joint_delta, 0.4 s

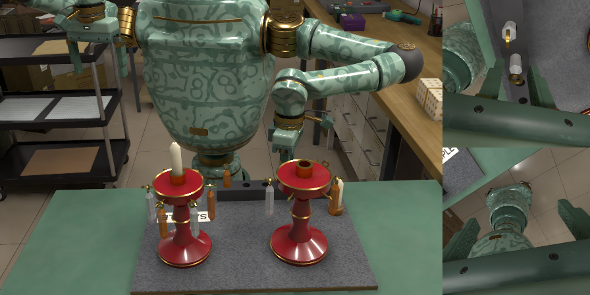R joints 136 40 -97 115 -95 116 -144, 383 -151 322, 0 0 -100, 0 -100 0, 110. L joints 84 74 -84 135 115 -105 -2, 352 298 90, 0 0 -100, 100 -9 0, 33. Torso joints 301. Base. Camera 1252 421 670, -83 -26 -50, -29 96 -3

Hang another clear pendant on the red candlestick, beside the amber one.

L505500502501509495503476
